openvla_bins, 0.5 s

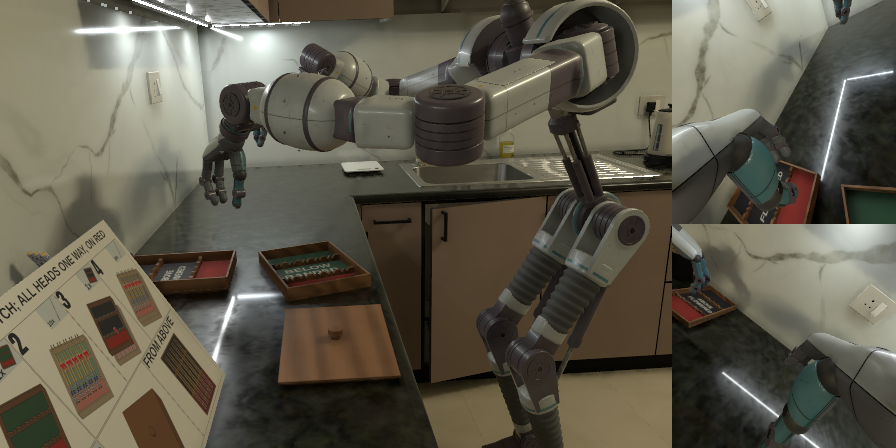R -155 -253 1686, 4 96 28, -98 9 -16, 119, tips 21 -14 152, 30 130 154, 6 130 155. L -254 -61 1312, 2 96 27, 76 16 -64, 43, tips 21 -24 153, 33 -87 154, 9 -88 154. Base. Camera 1284, -4 -96 -28

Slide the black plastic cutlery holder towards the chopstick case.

128 128 128 128 128 128 255 128 128 128 128 128 128 128 128 128 95 140 45 128 84 121 86 127 131 129 128 124 129 128 124 129 128 128 128
